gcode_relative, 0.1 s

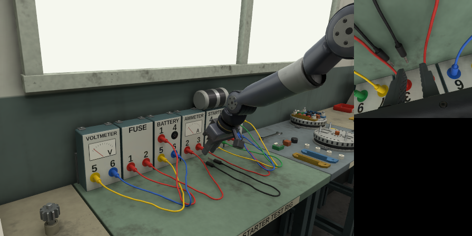R 619 68 68, 52 10 -85, -20 98 0, 24. Base. Camera -78 557 423, 85 -44 -28, -45 -89 3

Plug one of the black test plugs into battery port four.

G91 G1 X-2.2 Y-4.4 Z-0.5 A-0.1 B-0.6 C0.1 S23.5
